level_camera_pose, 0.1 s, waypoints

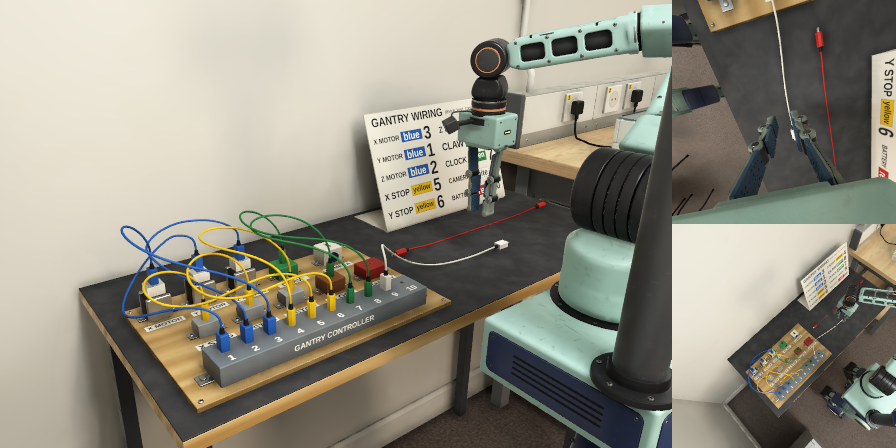R 288 390 1090, 2 100 2, -60 0 80, 24. Base. Camera 514, 0 37 93, 100 1 0
R572598522502600502440500580024 B500500500

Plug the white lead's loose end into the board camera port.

R579599530512599509440500580024
